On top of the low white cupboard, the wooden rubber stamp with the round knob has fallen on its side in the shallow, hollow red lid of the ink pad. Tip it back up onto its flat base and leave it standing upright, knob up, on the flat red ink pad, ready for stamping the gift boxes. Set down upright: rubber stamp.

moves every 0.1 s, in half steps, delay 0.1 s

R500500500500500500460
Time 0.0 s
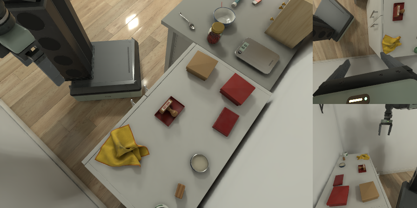C570 R424609312502600491584494447110e420542343

R506500497500504500460
R516500493499510499460
R536498486497520494460
R559498478496532493485
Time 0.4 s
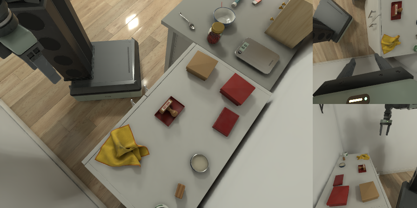C570 R425609311502600490582493444070e422542342

R577498472496542490500
R593498468496548487500
R601496471496552484500
R606496475498554483500
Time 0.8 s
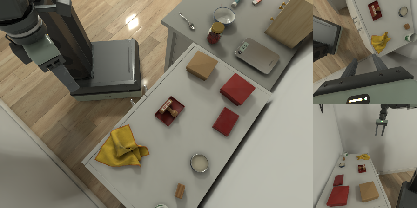C570 R441609305505599486561486422055e433542339

R607494480498554483500
R610494483499554482500
R611494487501554480500
R612494491502554479500
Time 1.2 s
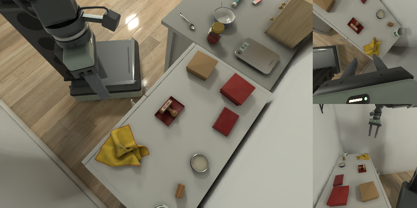C570 R468608300512598481517479404055e450542336

R613494495504552477500
R615494500505552476500
R616494504507552475500
R617492508509552475500
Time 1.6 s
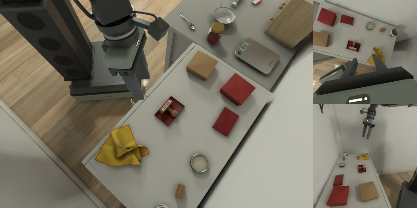C570 R494606299519596478475483405055e468542336

R610492512511548476500
R597492513509542478500
R575492513506532483500
R548496510506522489500
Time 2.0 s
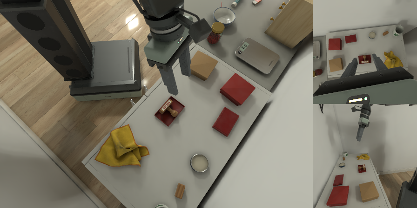C570 R517605302527593476442496419055e484542338

R525498507504512493500
hold
hold
hold
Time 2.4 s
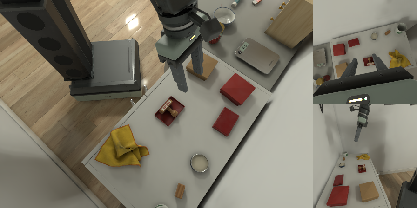C570 R521605303528593476436500424055e489542340

hold
hold
R500506500
R500514500e500516500
R500524500e500526500
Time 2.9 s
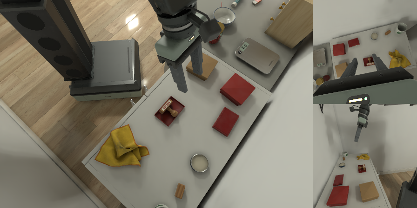C570 R521606303529593476436500423055e488543340

R500534500e500534500
R500544500e503540497
R500552500e506544495
R500556500e507544493
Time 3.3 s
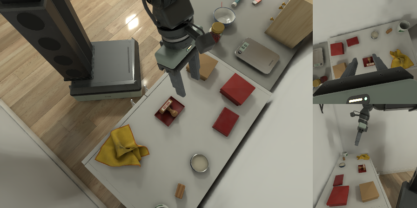C570 R521612303528593477436500423055e488550340

R500556500e504544496
R500552500e501542499
R500554500e501542499
R500554500e501542499
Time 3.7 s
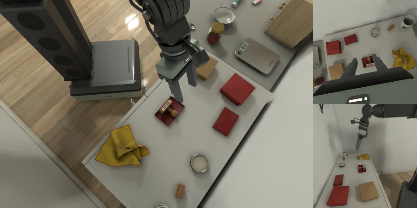C570 R521623303527593477436500423055e489560339

R500552500e500542500
R500552500e500542500
R500552500e500542500
R500554500e501544499
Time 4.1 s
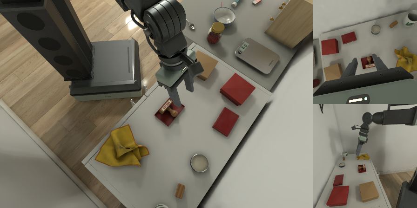C570 R521634303527593477436500423055e489570339

R500552500e501544499
R500554500e501542499
R500554500e501542499
R500554500e501544499
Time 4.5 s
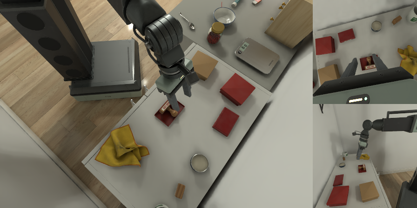C570 R521644303527594477436500423055e489580339

R500554500e500544500
R500552500e500542500
R500552500e500542500
R500548500e499544501
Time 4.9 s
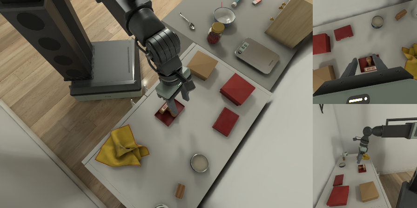C570 R521654303527593477436500423055e489590339

R500540500e494542505
R500528500e496530504
R500514500e499514501
hold
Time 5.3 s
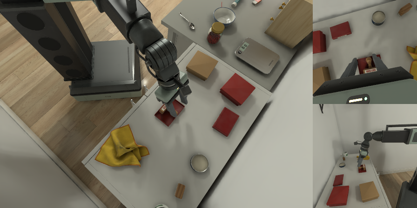C570 R521661303529593476436500423055e488599340

hold
R493498496500500500481
R486500494
R486500494
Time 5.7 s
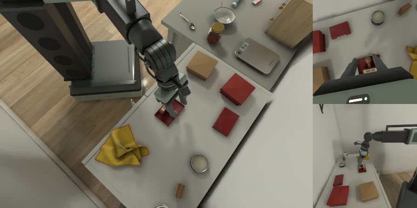C570 R520661302529593476436500423054e488599339

R489500494499500501500
R493500496
hold
hold
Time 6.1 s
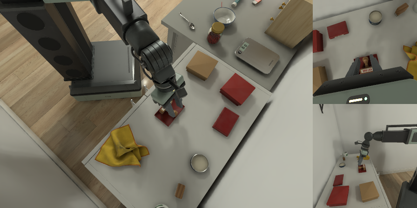C570 R518661301528593476436499423036e486599339

hold
R500504500
R500516500e500518500
R500534500e500532500
R500546500e501542499
R500550500e503544497
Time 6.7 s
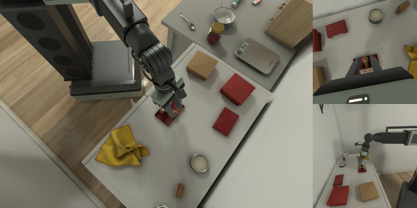C570 R518665301528593476436499423036e486603339

R500546500e500544500
R500534500e499536501
R500516500e499518501
hold
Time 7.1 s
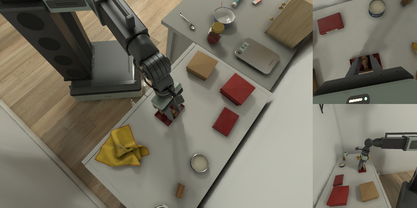C570 R518674301528593476436499423036e486612339

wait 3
R500500500500500500497
hold
R500500500500500500496
hold
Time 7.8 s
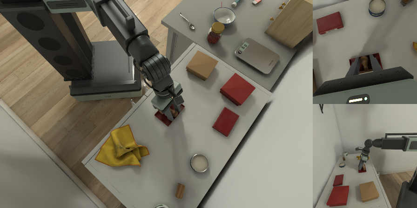C570 R518675301528593476436499423036e486613339

R500500500500500500497
hold
R500500500500500500497
hold
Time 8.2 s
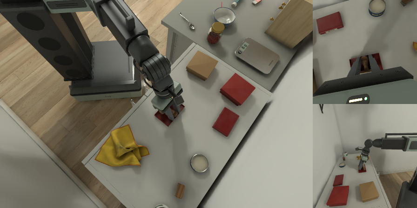C570 R518675301528593476436499423029e486613339

R500500500500500500497
hold
hold
R500500500500500500496
R500500500500500500509
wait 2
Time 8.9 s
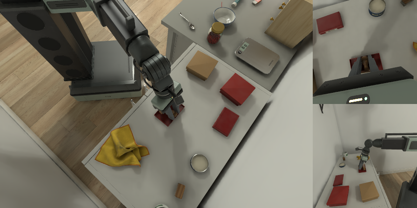C570 R518675301528593476436499423024e486613339

hold
hold
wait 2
R500496500
R500484500e500486500
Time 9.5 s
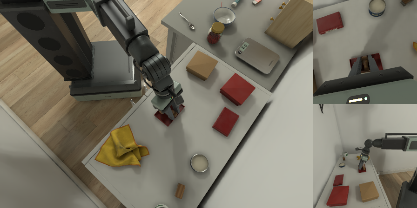C570 R518675301528593476436499423025e486613339

R500468500e500468500
R500454500e497460503
R499444501e494456505
R499444501e493456507
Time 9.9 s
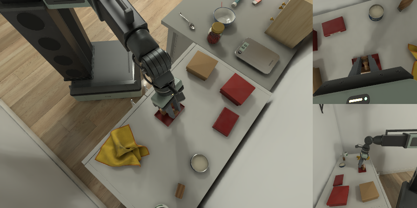C570 R518668301529593475436499423025e486607339

R500446500501500501509e497456503
R501452499e501458499
R500466500e506462495
R500484500
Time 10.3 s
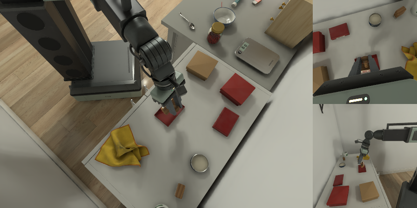C570 R518658301529593475436499423025e485597339

hold
hold
hold
hold
hold
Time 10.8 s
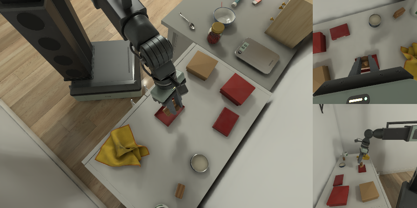C570 R518657301528593476436499423025e486595339

R513496499499500499500
R530494497496498496500
R558488492493498490500
R581484487491496487500
R601476485488496484500
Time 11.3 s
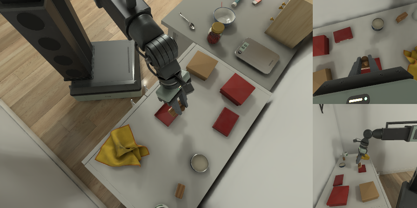C570 R525655300532591473437500423025e490595339

R615470483485496481500
R621468483485494478500
R618466483485494478500
R608466484487496480500
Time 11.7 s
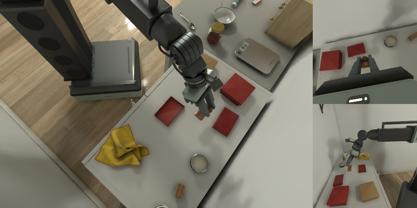C570 R546651297542584467439500421025e504594339

R591468486486496483500
R563476491491498487500
R537484496495498491500
R517492498
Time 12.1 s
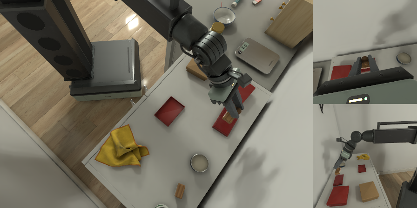C570 R569644294554574461441500419025e516594339

hold
R500500500
hold
hold
R500508500e499510501
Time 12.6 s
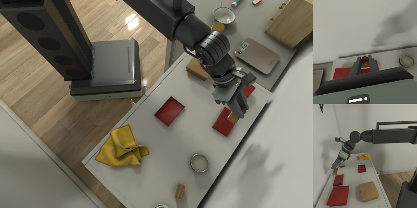C570 R571643294556573460442500419025e517594339

R500524500e499526501
R500542500e501538499
R500552500e506544497
R500554500e506544497
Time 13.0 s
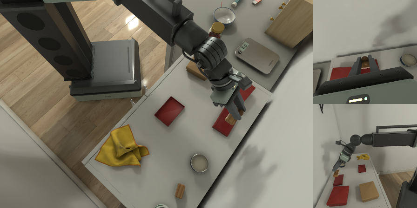C570 R571650294556573461442500419025e517599339

R500552500e504544499
R500548500e500542500
R500538500e496542504
R500522500e494528505
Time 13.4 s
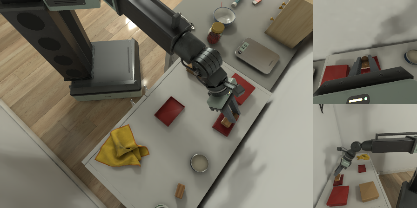C570 R572660294555574461442500419025e518609338

hold
hold
hold
hold
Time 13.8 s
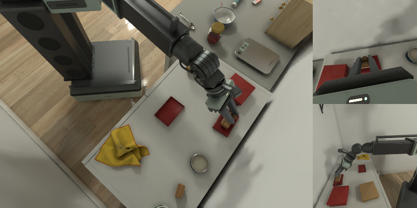C570 R572662294556573460442500419025e517613339

R500500500500500500540
R500500500500500500540
R500498500500500500540
R500498500500500500540
R500500500500500500511
hold
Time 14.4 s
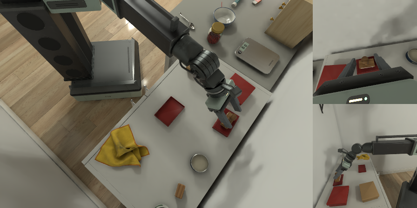C570 R572662294556573460442500419065e517613339

hold
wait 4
R499498501
R499488501e499490501
R500472500e500474500
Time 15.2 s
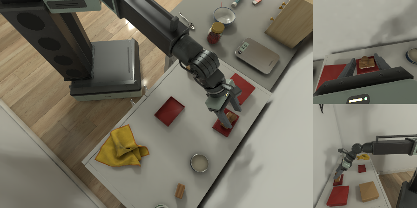C570 R571661294556573460442500419066e517613339

R500458500e500460500
R500448500e497456503
R500442500e494456505
R500446500e497456503
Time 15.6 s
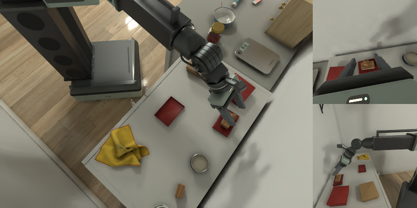C570 R571652294557572460442500419066e517605339

R500448500e499456501
R501450499e500458500
R500450500e500458500
R500456500e501458499
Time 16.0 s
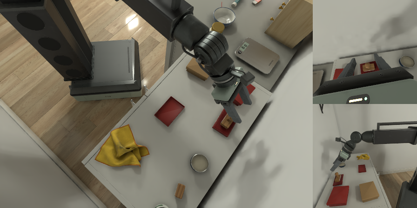C570 R572642294557572460442500419066e517595339

R500470500e504464496
hold
R500498500
hold
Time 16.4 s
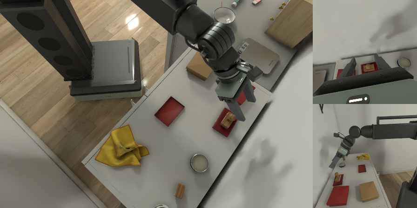C570 R572637294556573460442500419066e517588339

hold
hold
hold
hold
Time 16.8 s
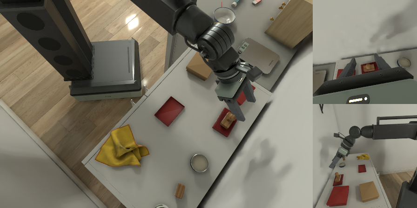C570 R572637294556573460442500419066e517588339

hold
hold
hold
hold
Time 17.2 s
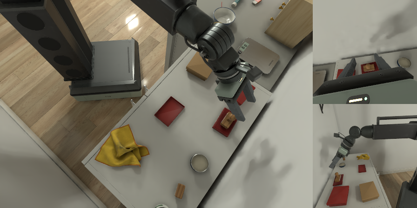C570 R572637294556573460442500419066e517588339

done
